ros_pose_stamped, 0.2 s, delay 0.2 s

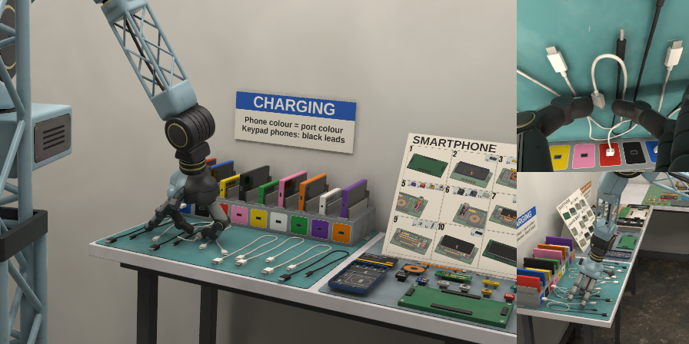R 665 -236 13, 33 -2 -94, 32 94 9, 22, tips 0 -24 158, 30 116 165, 0 21 160, -30 124 158. Camera -938 -542 495, 97 10 -20, 12 -99 5
pose: {position: {x: 0.6648, y: -0.2359, z: 0.0125}, orientation: {x: 0.167, y: 0.971, z: 0.017, w: 0.168}}
gripper: {position: 0.0221}
thumb: {thumb_x: 0.0000, thumb_y: -0.0242, thumb_z: 0.1581}
index: {index_x: 0.0303, index_y: 0.1158, index_z: 0.1646}
middle: {middle_x: 0.0000, middle_y: 0.0213, middle_z: 0.1603}
ring: {ring_x: -0.0303, ring_y: 0.1235, ring_z: 0.1581}

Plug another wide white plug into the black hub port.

pose: {position: {x: 0.6643, y: -0.2358, z: 0.0152}, orientation: {x: 0.168, y: 0.971, z: 0.019, w: 0.169}}
gripper: {position: 0.0197}
thumb: {thumb_x: 0.0000, thumb_y: -0.0221, thumb_z: 0.1579}
index: {index_x: 0.0303, index_y: 0.1212, index_z: 0.1602}
middle: {middle_x: 0.0000, middle_y: 0.0211, middle_z: 0.1606}
ring: {ring_x: -0.0303, ring_y: 0.1249, ring_z: 0.1573}
